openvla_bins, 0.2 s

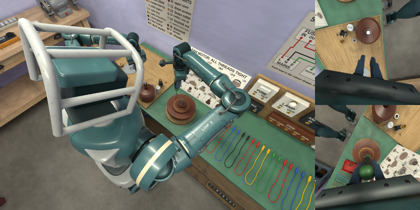R 109 -119 810, 3 52 85, -8 -85 52, 29. L -123 -229 957, 3 51 86, -92 35 -18, 17. Base. Camera 928, -3 -52 -85

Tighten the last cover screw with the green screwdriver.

131 118 135 125 95 75 1 128 128 128 128 128 128 39 128 128 128
